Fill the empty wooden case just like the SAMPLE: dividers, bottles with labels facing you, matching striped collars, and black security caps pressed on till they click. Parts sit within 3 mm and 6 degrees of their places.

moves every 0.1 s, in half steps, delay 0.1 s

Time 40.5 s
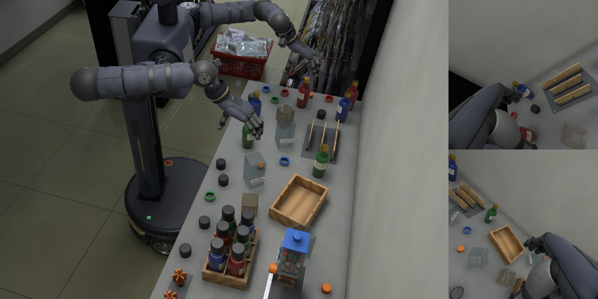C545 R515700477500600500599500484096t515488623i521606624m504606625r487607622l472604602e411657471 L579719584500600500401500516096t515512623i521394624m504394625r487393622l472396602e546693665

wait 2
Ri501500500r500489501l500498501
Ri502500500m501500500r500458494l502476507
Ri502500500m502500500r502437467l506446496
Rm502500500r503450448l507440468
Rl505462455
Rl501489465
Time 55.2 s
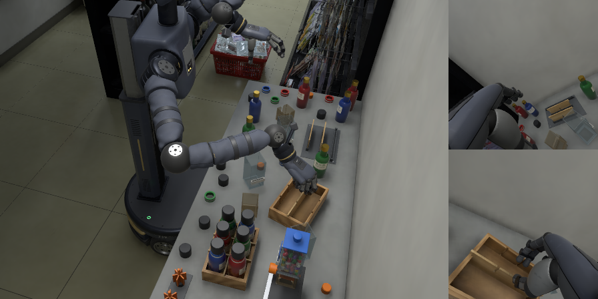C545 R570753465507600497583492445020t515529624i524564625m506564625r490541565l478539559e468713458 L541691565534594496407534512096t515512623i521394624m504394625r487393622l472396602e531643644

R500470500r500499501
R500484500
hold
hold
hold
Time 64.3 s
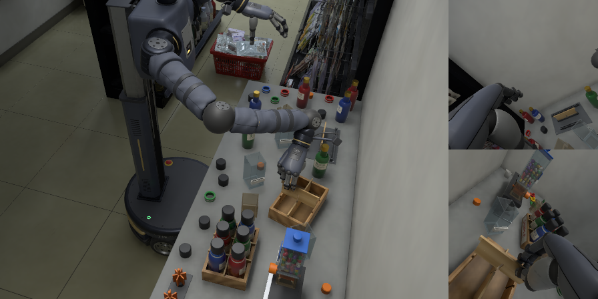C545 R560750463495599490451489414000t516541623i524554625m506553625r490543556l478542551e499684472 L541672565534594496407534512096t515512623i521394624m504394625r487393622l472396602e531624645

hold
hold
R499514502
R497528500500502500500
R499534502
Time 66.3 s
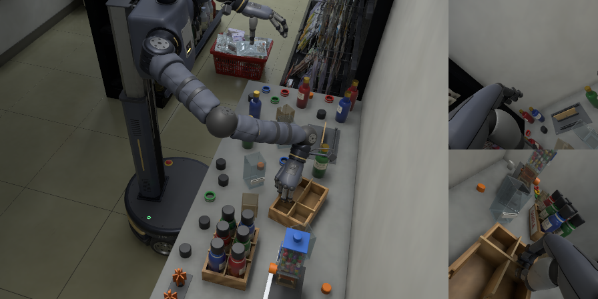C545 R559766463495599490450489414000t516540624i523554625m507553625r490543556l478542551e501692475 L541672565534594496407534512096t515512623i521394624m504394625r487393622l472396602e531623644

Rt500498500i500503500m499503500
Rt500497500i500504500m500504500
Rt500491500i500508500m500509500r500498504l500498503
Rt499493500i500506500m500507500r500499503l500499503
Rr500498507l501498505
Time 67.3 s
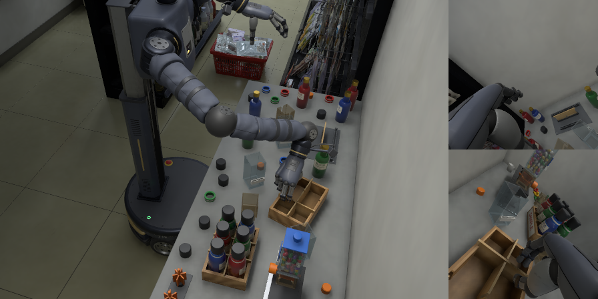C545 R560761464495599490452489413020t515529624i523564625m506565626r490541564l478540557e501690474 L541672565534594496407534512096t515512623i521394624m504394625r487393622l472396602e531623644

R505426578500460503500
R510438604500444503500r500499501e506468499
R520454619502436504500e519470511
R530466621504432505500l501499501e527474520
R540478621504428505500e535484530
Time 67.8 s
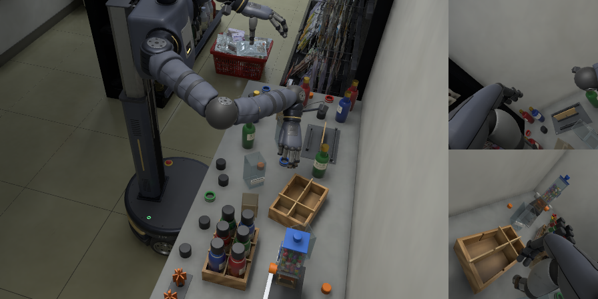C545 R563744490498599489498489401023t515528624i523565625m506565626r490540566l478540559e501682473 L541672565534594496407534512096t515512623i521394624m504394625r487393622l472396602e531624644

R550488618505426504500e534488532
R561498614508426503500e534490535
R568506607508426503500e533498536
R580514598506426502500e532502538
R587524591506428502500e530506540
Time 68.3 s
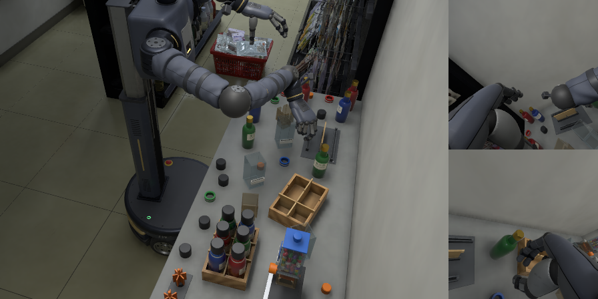C545 R579742522500600493564495423023t515528624i523565625m506565626r490540566l479539559e511678482 L541672565534594496407534512096t515512623i521394624m504394625r487393622l472396602e531623644

R588534579508434503500e531516545
R585540567509442501500e525524541
R571546549508456499500e520528537
R550548529506470499500
R529538514504484498500
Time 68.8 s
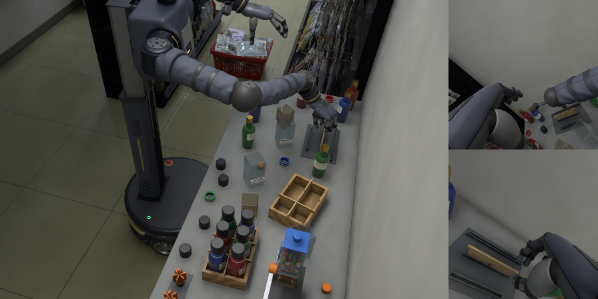C545 R600753541499600499594500467023t515528624i523565625m506565626r490540566l479539559e519683494 L541672565534594496407534512096t515512623i521394624m504394625r487393622l472396602e531624645

R512528504501494498500
R504514498
R501504498501500498500
hold
hold
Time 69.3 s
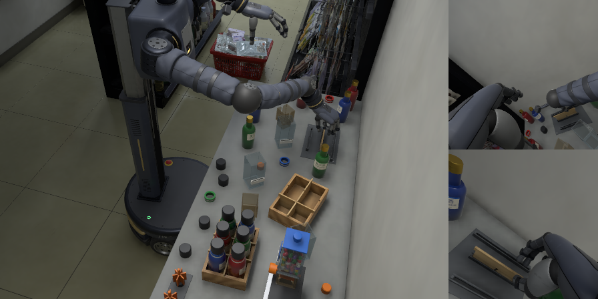C545 R603758542500600500596500472023t515528624i523565625m506565626r490540566l479539559e520687497 L541672565534594496407534512096t515512623i521394624m504394625r487393622l472396602e531624645

R501514498
R500530497t500503500i500496500m500495500
R500538497t500504500i500495500
R500536497t500504500i500495500m500494500
R498526499t500504500i500495500m500494500
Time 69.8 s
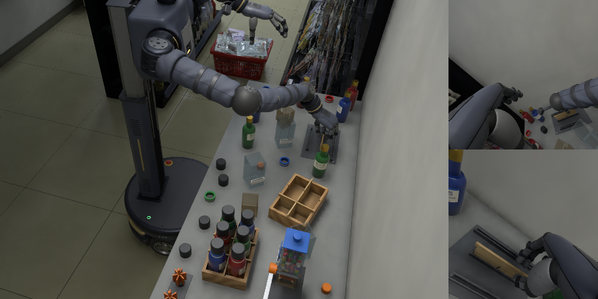C545 R603764541500600500596500472016t515531624i523562626m506561626r490540566l479539559e520690498 L541672565534594496407534512096t515512623i521394624m504394625r487393622l472396602e531624645

R498516499t500503500i500495500m500494500
R500506500t500504501i500494500m500494500
R500502500t500504500i500494499m500494499
Rt500505500i500494500
Rt500502499i500498500m500499499
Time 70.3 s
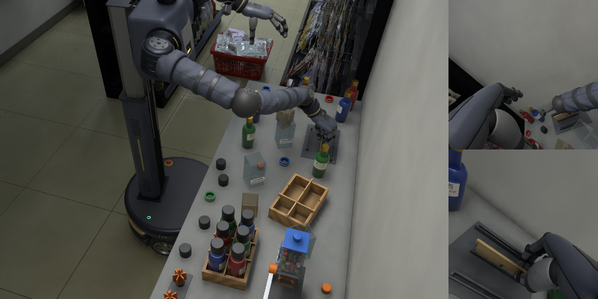C545 R603767541500600500596500472003t515536625i524553625m506553626r490540566l479539559e520692499 L541672565534594496407534512096t515512623i521394624m504394625r487393622l472396602e531624645

Rt502522491i497491495m499490494r500500499l500500499
Rt506541477i495481489m498481488r500500497l500500497
Rt509551463i493474484m498474482l501500497
Rt509549464i494474484r500500497
R500498500m497474482r500500497l501501498
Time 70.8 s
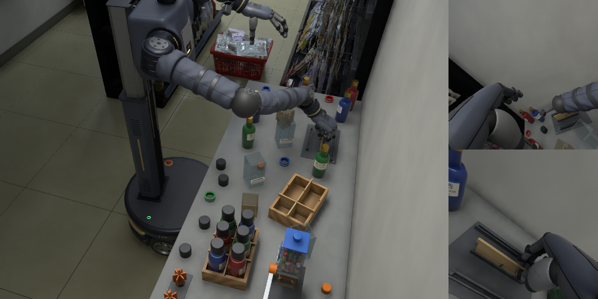C545 R603767541500600500596500472000t515540623i523552625m506552625r490540563l479539557e520692499 L541672565534594496407534512096t515512623i521394624m504394625r487393622l472396602e531624645

R499486502l500500498
R499472502r500500497l500500498e500478493
R499460502l500500498
R498456499r500501497l500501498
R500466500
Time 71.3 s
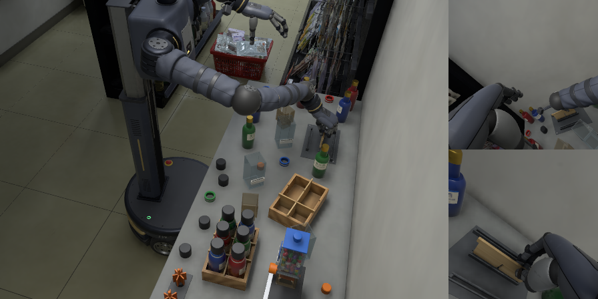C545 R603761541500600500596500472000t515540623i523552625m506552625r491540559l479540554e520689498 L541672565534594496407534512096t515512623i521394624m504394625r487393622l472396602e531624645

R500478500
Rt508547465r499501498l500501499
hold
hold
R498482499500502500500r500502499l500501499
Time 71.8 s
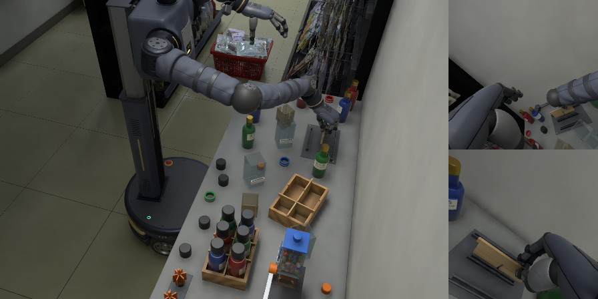C545 R603757541500600500596500472000t515540623i523552625m506552625r490542556l478541552e520686497 L541672565534594496407534512096t515512623i521394624m504394625r487393622l472396602e531624645

R496460495500504500500
R491432481500514500500
R482412467499526502500e493452480
R472406447499544502500e487442473
R462416430499558502500
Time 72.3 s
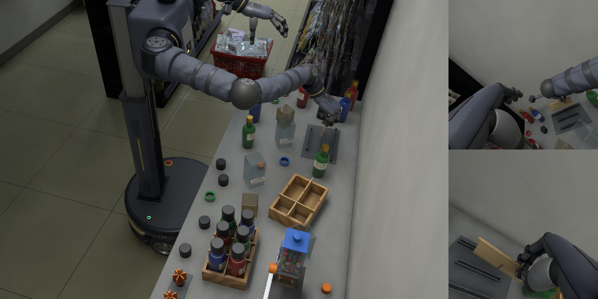C545 R600740536500600500590500457000t515540623i523552625m506552625r490543556l478542551e518679493 L541671565534594496407534512096t515512623i521394624m504394625r487393622l472396602e531623644

R453434416499570502500
R448448405499578502500
R446470398498584503500e482486477
R445486395496586502500e487490483
R445498395496586502500e486498482
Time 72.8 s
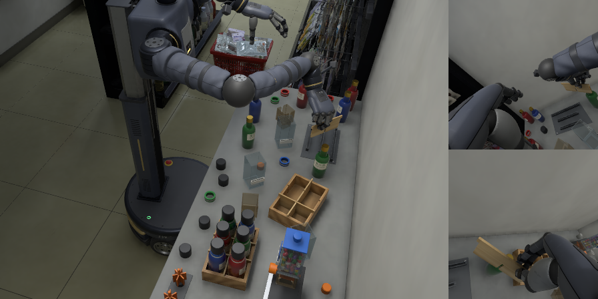C545 R587726511499600499541500409000t515540623i523552625m506552625r490543556l478542551e513671485 L541672565534594496407534512096t515512623i521394624m504394625r487393622l472396602e531623645

R445510395496586502500e485490484
R446530398496584502500e487478488
R449546403496580502500e491490491
R459562418496568499500e498520493
R467574436496552499500e499540494
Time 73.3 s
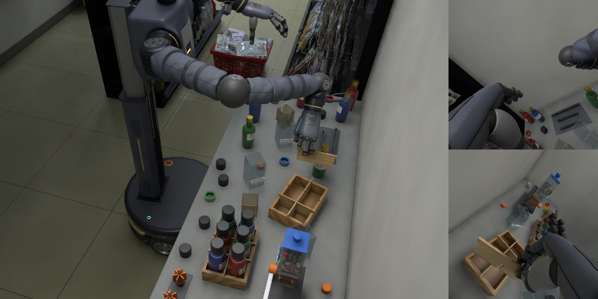C545 R572733484497600498465497406000t515540623i524552625m506552625r490543556l478542551e510668481 L541671565534594496407534512096t515512623i521394624m504394625r487393622l472396602e531624645

R478572459497532500500e501538498
R488560479500518500500
R495542494
R498524499500502500500
R500512500
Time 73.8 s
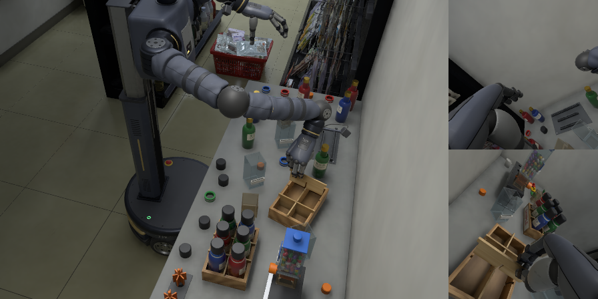C545 R568749476497600497445496417000t515540623i524552625m506552625r490543556l478542551e510677481 L541672565534594496407534512096t515512623i521394624m504394625r487393622l472396602e531624645

hold
hold
Rt508547466i493473483m497474481
R499500502
R497512500
R496526499497500500500
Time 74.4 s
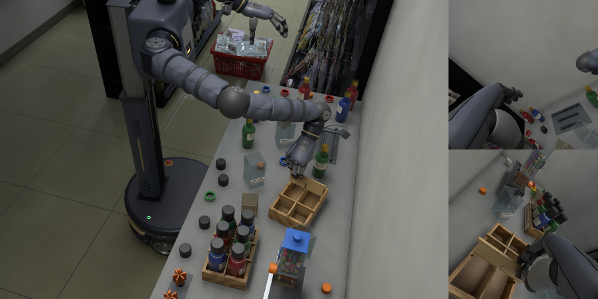C545 R568750476497600497445496417000t515540623i523552625m506552625r490543556l478542551e510678481 L541672565534594496407534512096t515512623i521394624m504394625r487393622l472396602e531624645

R498532499
R500532500
R500524500
R500514500
hold
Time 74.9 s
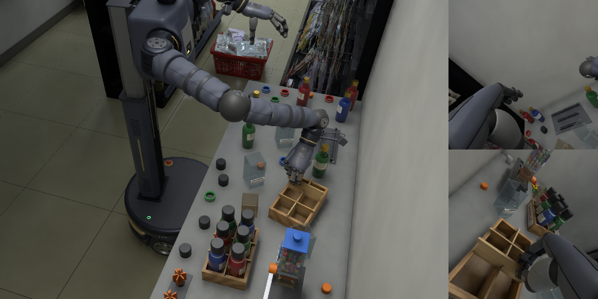C545 R568758475496600496445494417000t515540623i523552625m506552625r490543556l478542551e511682482 L541672565534594496407534512096t515512623i521394624m504394625r487393622l472396602e531624645

hold
hold
R502512501500500503500
R502524501504500505500
R500530500
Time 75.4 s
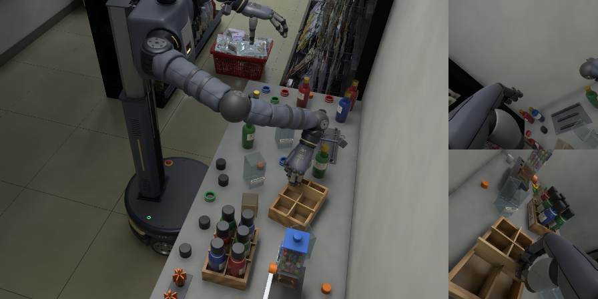C545 R568761476495600496445494417000t515540623i523552625m506552625r490543556l478542551e511684483 L541672565534594496407534512096t515512623i521394624m504394625r487393622l472396602e531624645

R500530500
R500524500
R500516500t505538478i495479488m498479486
R500508500t501514495i498492497m499492496
R500504500t500499500i500501500m500501500
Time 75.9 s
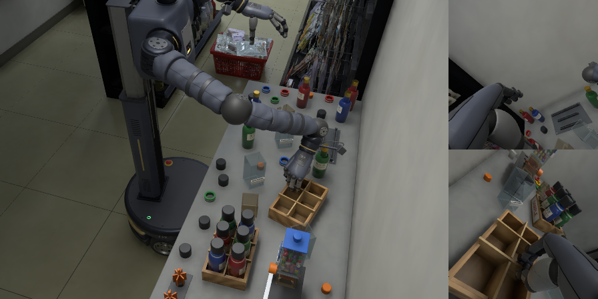C545 R568767475494600497445495417000t515540623i523552625m506552625r490543556l478542551e512688486 L541672565534594496407534512096t515512623i521394624m504394625r487393622l472396602e531624645

Rt500498500i500502500m500502500
Rt500498500i500503500m500503500
Rt500497500i500504500m500504500
Rt500492500i500509500m500509500r500498504l501498503
Rt500493500l500499503
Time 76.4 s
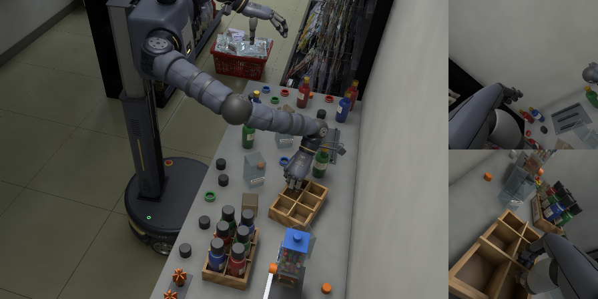C545 R568767475494600498445495417007t515535624i523557625m506557625r490543556l478542551e512688486 L541672565534594496407534512096t515512623i521394624m504394625r487393622l472396602e531624645

Rr500498507l501498505
R500496500r500500504l500499503
R500482500500498500500r500500504e501482496
R502462504500492500500t500496500i500505500m500505500r500500502l500500502
R509434511500472500500t500490501i500511500m500511500r500500502
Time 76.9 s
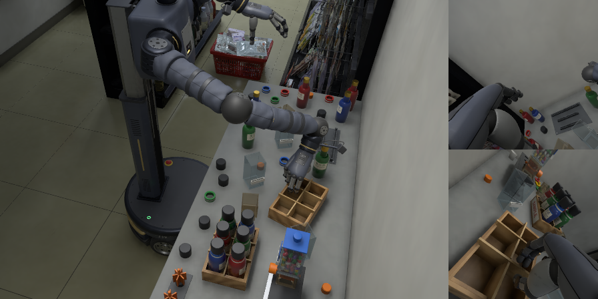C545 R568765475494600497446495416020t515529624i523564625m506564625r490541563l478540556e512687485 L541672565534594496407534512096t515512623i521394624m504394625r487393622l472396602e531624645

R515414521499450502500r500500502
R521416525500432503500l500500502
R526430532500422503500r500499501e476444472 Le500500500
R530446534502416501500l501500501e476454475
R528458533502414501500e467462471
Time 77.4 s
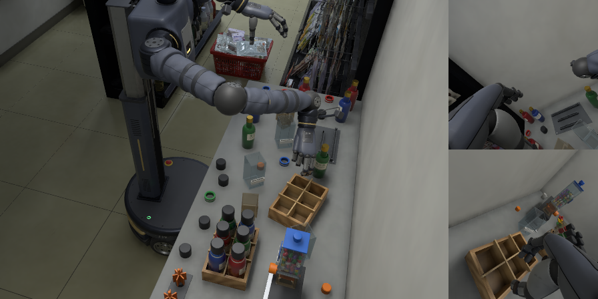C545 R574744482495600494501494400040t515520625i523575625m506574625r490540566l478540559e507673478 L541672565534594496407534512096t515512623i521394624m504394625r487393622l472396602e531624645

R528468533502414501500e466470472
R528474533502416501500
R528478533503416502500
R528482533503414502500
R526490532503414502500e469494478
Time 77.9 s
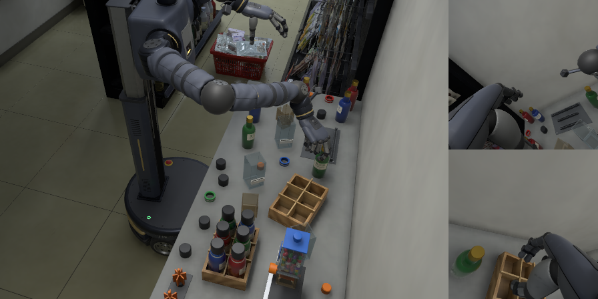C545 R582736491498600493574497433041t515519625i523575625m506574625r490540566l479540559e498666471 L541672565534594496407534512096t515512623i521394624m504394625r487393622l472396602e531624645

R526494532503416502500e481496486
R529496528504420501500e487502491
R527500527506424502500e494506495
R524500525504430501500
R523502522504436501500
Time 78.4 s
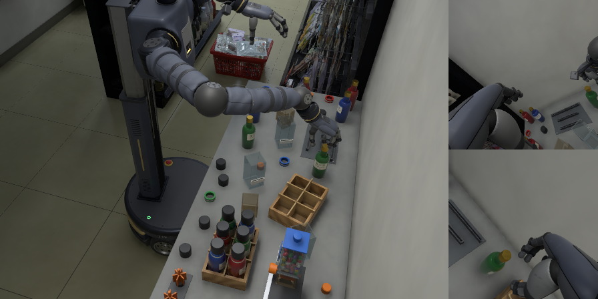C545 R589735500500600496600500504041t515519625i523575625m506574625r490540566l479540559e494666467 L541672565534594496407534512096t515512623i521394624m504394625r487393622l472396602e531624645

R520504520504442501500
R519502519504448501500
R515504516503458500500
R511504513503466500500
R506504509502476501500
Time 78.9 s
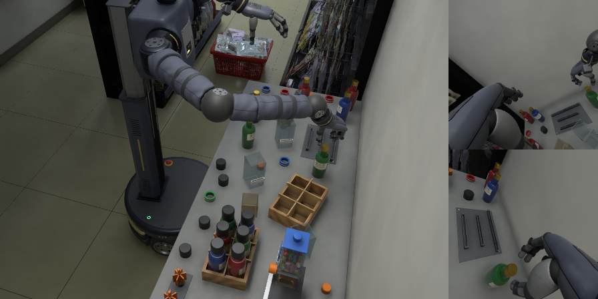C545 R594736505501600500587500550041t515519625i523575625m506574625r490540566l479540559e498672470 L541672565534594496407534512096t515512623i521394624m504394625r487393622l472396602e531623645

R504504505500484500500
hold
R500500503500498500500
hold
hold
R498518496
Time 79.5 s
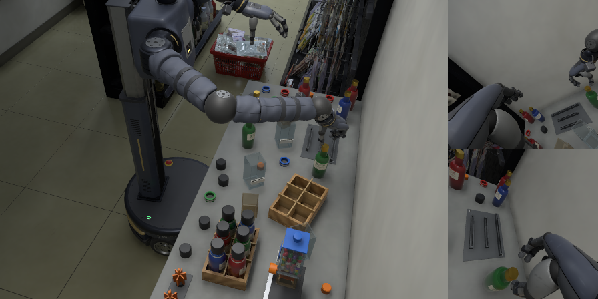C545 R595736506500600500581499558041t515519625i523575625m506574625r490540566l479540559e501675472 L541672565534594496407534512096t515512623i521394624m504394625r487393622l472396602e531623644

R496536495500498500500t500505500i500497500m500496500
R498546496t500506500i500496500m500495500e506514505
R500546500t500506500i500496500m500495500e504512505
R500534500t500505500i500496500m500495500e506516505
R500520500t500505500i500496500m500495500
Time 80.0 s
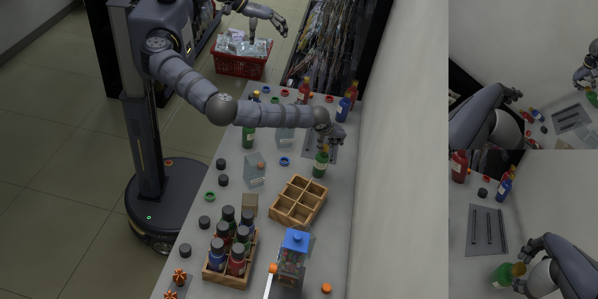C545 R595745505500600500581499559031t515525625i523571625m506570625r490540566l479540559e501679473 L541672565534594496407534512096t515512623i521394624m504394625r487393622l472396602e531623644

R500508500t500505500i500496500m500495500
Rt500502500i500496500m500495500
Rt500499499i500496500m500495500
Ri500496500m500500499
Rt500506499i500499500m500498499
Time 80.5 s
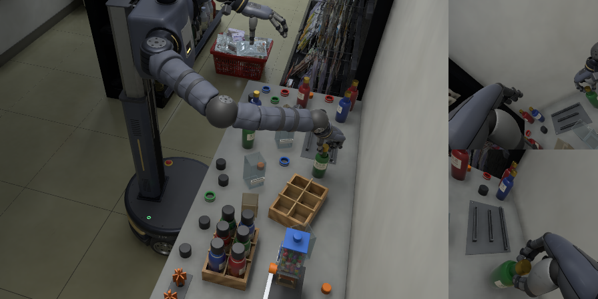C545 R595748505500600500581499559022t515528625i523565625m506564626r490540566l479540559e501680473 L541672565534594496407534512096t515512623i521394624m504394625r487393622l472396602e531623644

Rt501516496i500497499m500495498r500500498l500500499
Rt502523493i499493497m500491496r500500497l500500497
Rt502517495i499493498m500491497r500500497
Rr500500497l501500498
Rr500500497l501501498
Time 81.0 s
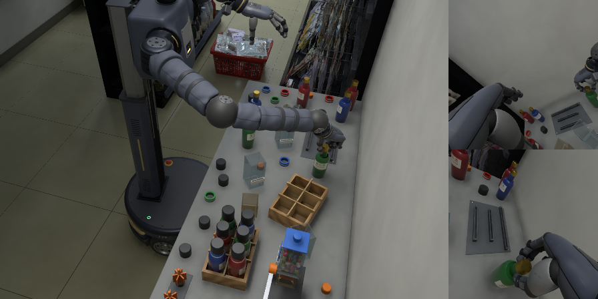C545 R595748505500600500581499559019t515531624i524565625m506564625r490540563l479540557e501680473 L541672565534594496407534512096t515512623i521394624m504394625r487393622l472396602e531623644

Rr500500497l501501498
hold
Rr500500497l500500498
hold
Rr500501498l500500498
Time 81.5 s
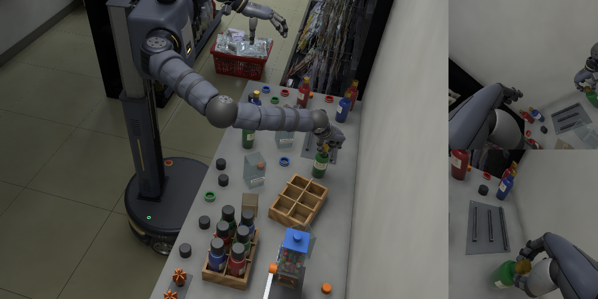C545 R595748505500600500581499559019t515530624i524564625m506563625r490540559l479541553e501680473 L541672565534594496407534512096t515512623i521394624m504394625r487393622l472396602e531623644

hold
hold
R500486500r499501499l500501499
R500470500
R498442496500504500500m499491496
R494414488500512500500t501519494i499491497m499490495r500501499
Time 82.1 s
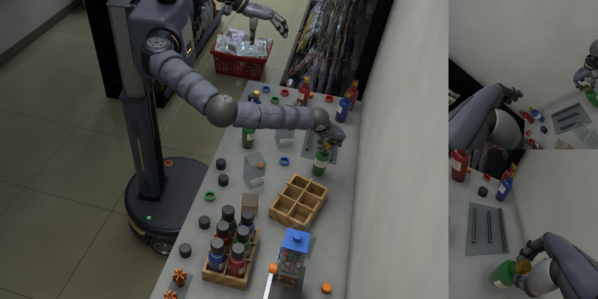C545 R595744505500600500581500559019t515531624i524565625m506564626r490541557l478542551e501679473 L541672565534594496407534512096t515512623i521394624m504394625r487393622l472396602e531623644

R484398468500530500500t502521493i499490497m499489495
R472396447498550499500t502522492m500489495r500501499e446430465
R461412424498566499500i498490497r500501499e433432463
R458432412500578500500
R454458407500586500500
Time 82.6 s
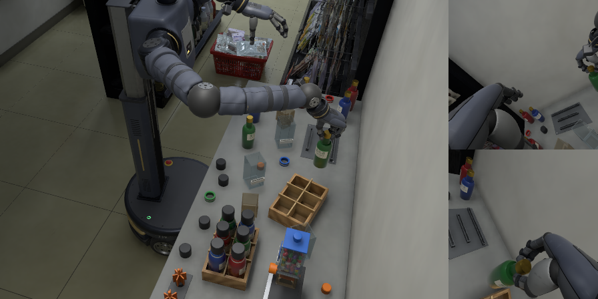C545 R588720491501600499598499519018t515531624i524564625m506563625r490543556l478542551e489664465 L541672565534594496407534512096t515512623i521394624m504394625r487393622l472396602e531624645

R454478404500590500500
R453494401500592500500
R454506400498592499500e480494493
R456520404498590499500e488498496
R458530412500582500500e503506500
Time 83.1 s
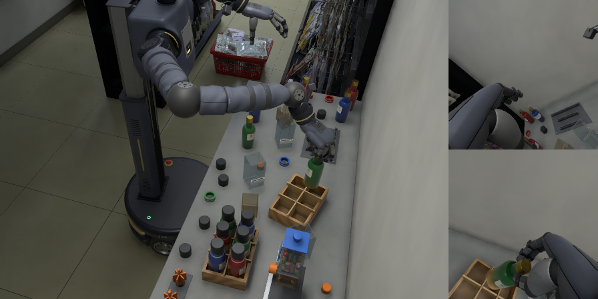C545 R575717464501600498579498439018t516531624i523564625m506563625r490543556l478542551e477660460 L541672565534594496407534512096t515512623i521394624m504394625r487393622l472396602e531624645

R465540430500566500500e507512500
R475544449498548499500e513514502
R486538472499528502500e512508504
R494524488499512502500
R498510499
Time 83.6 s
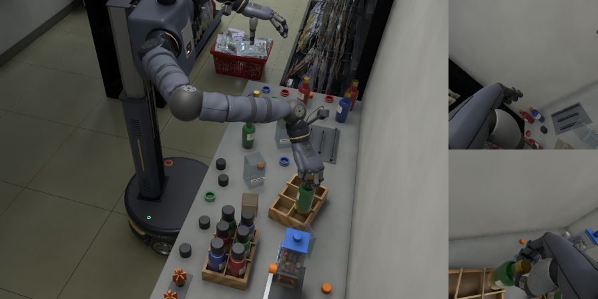C545 R568727449501600498543498410018t516531624i523564625m506563625r490543556l478542551e478662459 L541672565534594496407534512096t515512623i521394624m504394625r487393622l472396602e531624645

hold
hold
hold
hold
hold
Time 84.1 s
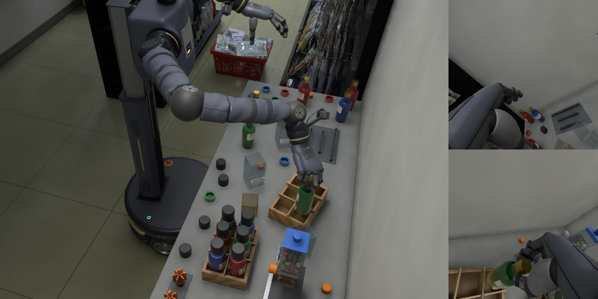C545 R568728449501600498542497409018t516531624i523564625m506563625r490543556l478542551e478663460 L541672565534594496407534512096t515512623i521394624m504394625r487393622l472396602e531624645

Rt501521493
hold
R499496502
hold
hold
R497510500501500498500
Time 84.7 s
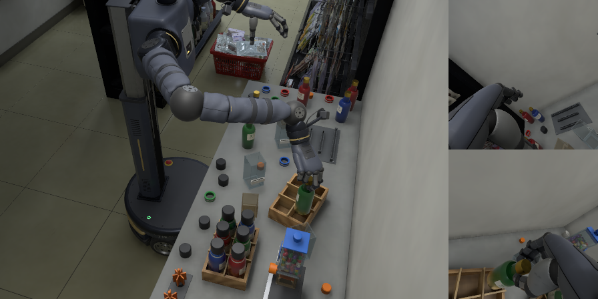C545 R568728449501600498542497410018t515531624i523564625m506563625r490543556l478542551e478663460 L541672565534594496407534512096t515512623i521394624m504394625r487393622l472396602e531624645

R496526499503500500500
R496546499
R499556502
R500552503
R500540503
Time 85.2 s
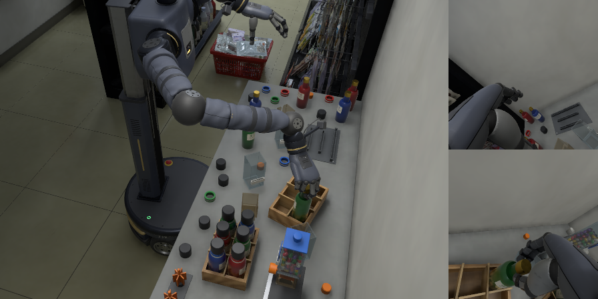C545 R568739449501600499542499409018t515531624i523564625m506563625r490543556l478542551e479666460 L541672565534594496407534512096t515512623i521394624m504394625r487393622l472396602e531624645

R499526502
R497514500e506502502
R497504500e502496501
hold
hold
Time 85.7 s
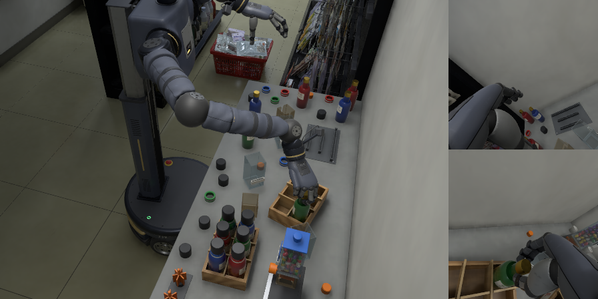C545 R567745449501600499542499409018t515531624i523564625m506563625r490543556l478542551e481668460 L541672565534594496407534512096t515512623i521394624m504394625r487393622l472396602e531624645

R500496500
R498498499
R498502499
R500506500
R500504500
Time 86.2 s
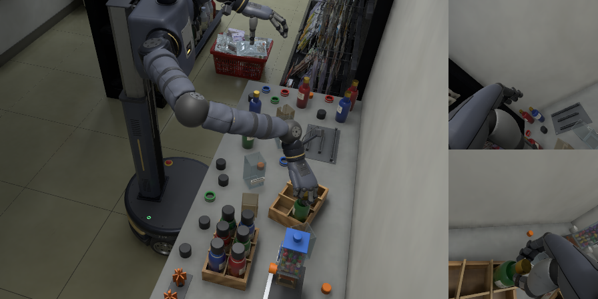C545 R567746449501600499542499409018t515531624i523564625m506563625r490543556l478542551e481668460 L541672565534594496407534512096t515512623i521394624m504394625r487393622l472396602e531624645

R499502502t501516495i499492497m500492497
Rt500505499i500497499m500497499
Rt500499500i500501500m500501500
Rt500498500i500502500m500502500
Rt500497500i500503500m500503500
Rt500496500i500504500m500504500
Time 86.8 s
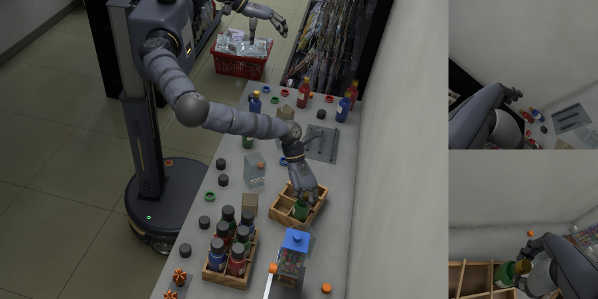C545 R567746449501600499542498409023t515529624i524566625m506566625r490543556l478542551e481669460 L541672565534594496407534512096t515512623i521394624m504394625r487393622l472396602e531624645

Rt500492500i500508500m500508500r500498504l500499501
Ri500505500r500499504l500498505
Rm500504500r500498507l500499504
Rl500499503
Rr500500504l500500502
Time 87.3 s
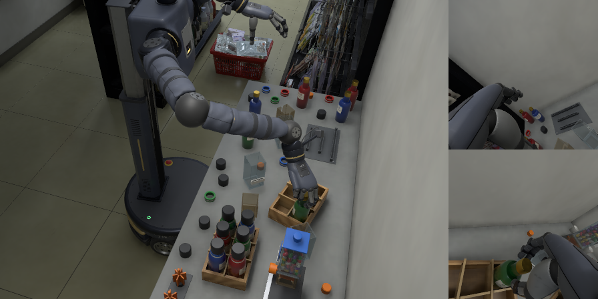C545 R567747449501600499542498409038t515521624i524573625m506574625r490541562l478540555e481669460 L541672565534594496407534512096t515512623i521394624m504394625r487393622l472396602e531624645

Rr500500502
Rr500500502l501500502
Rr500500502
Rl500500502
R500498500
R500486500l500500501
R500468500
R499446502l501499501
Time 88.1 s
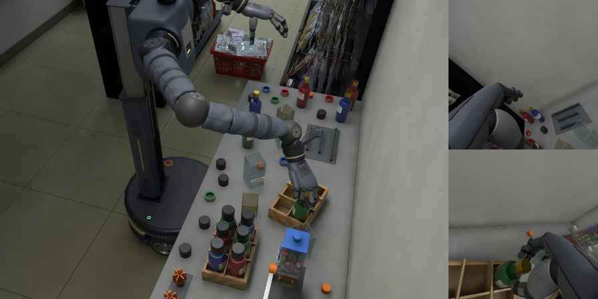C545 R567745449501600499543498409039t515520624i524573625m506574625r490541566l478540559e481668460 L541672565534594496407534512096t515512623i521394624m504394625r487393622l472396602e531624645

R499430502
R499434502e487476498
R500446500e493478500
R501464498
R500478500
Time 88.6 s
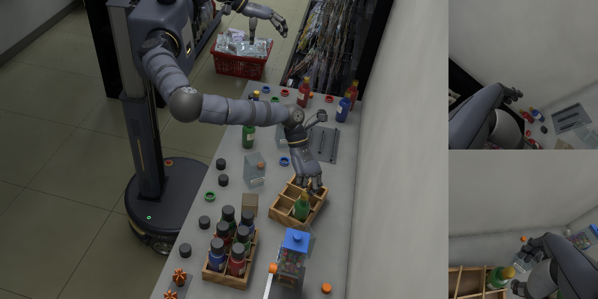C545 R567729449501600499543498410039t515520624i524573625m506574625r490541566l479539560e478663459 L541672565534594496407534512096t515512623i521394624m504394625r487393622l472396602e531624645

R500490500
R500496500
hold
hold
B500500499
B500500495
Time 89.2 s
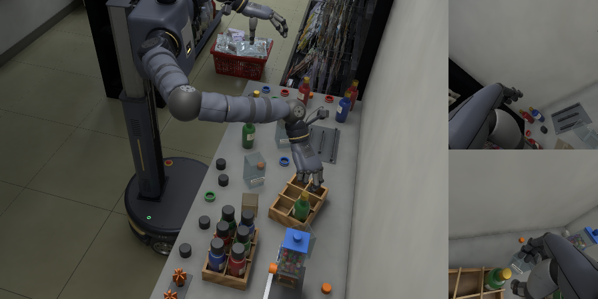C545 R567727449501600499542498409039t515520624i524573625m506574625r490541566l479539560e477663459 L541672565534594496407534512096t515512623i521394624m504394625r487393622l472396602e531623644

B500500488
B500500481
B500500475
R497500498 B500500470
L498500499 B500500465
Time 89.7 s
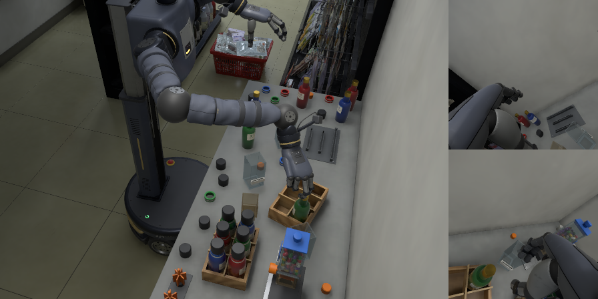C545 R558727441501600499537498407039t515520624i524573625m506574625r490541566l479539560e470663457 L539672558533594494408534518096t515512623i521394624m504394625r487393622l472396602e533623640

B500500460
B500500454
R498500499 B500500449
B500500444
L498500499 B500500440
